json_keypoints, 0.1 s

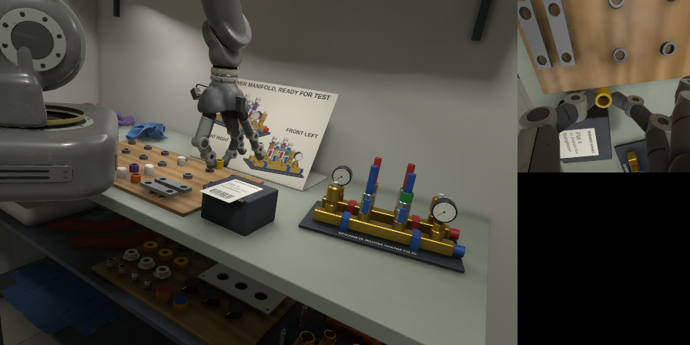R 384 220 102, 3 1 -100, 89 46 3, 18, tips 0 -22 175, 30 106 171, 0 19 178, -30 109 170. Camera 172 -561 330, 36 88 -30, 93 -34 12
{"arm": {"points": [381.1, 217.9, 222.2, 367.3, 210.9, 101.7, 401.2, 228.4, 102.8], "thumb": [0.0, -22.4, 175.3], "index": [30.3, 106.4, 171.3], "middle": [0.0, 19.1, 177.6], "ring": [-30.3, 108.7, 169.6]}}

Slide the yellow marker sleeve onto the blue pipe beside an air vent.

{"arm": {"points": [410.5, 194.4, 247.8, 402.3, 190.1, 127.6, 423.5, 200.2, 128.1], "thumb": [0.0, -13.8, 172.4], "index": [30.3, 108.9, 169.5], "middle": [0.0, 6.2, 173.3], "ring": [-30.3, 103.7, 172.7]}}
